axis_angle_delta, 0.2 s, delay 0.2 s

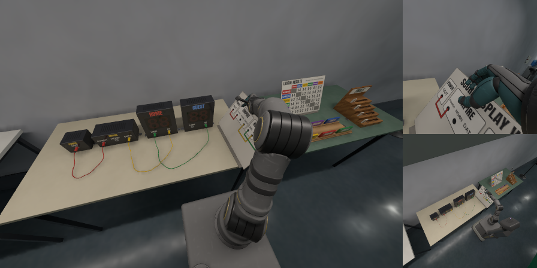R 570 -254 297, 57 9 -82, 55 -78 30, 30, tips 12 18 104, 17 60 105, 3 60 105. Base. Head -14 49. Camera 15 140 758, 64 -16 -76, -24 -97 0

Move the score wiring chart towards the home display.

position: -1.7 -3.1 0.5; rotation: 0.76 0.19 -0.62 20.8; gripper: 3.0; thumb: 0.0 -0.1 0.0; index: 0.0 0.0 0.0; middle: 0.0 0.0 0.0
base: 0.0 0.0 0.0
head: 0.1 0.0
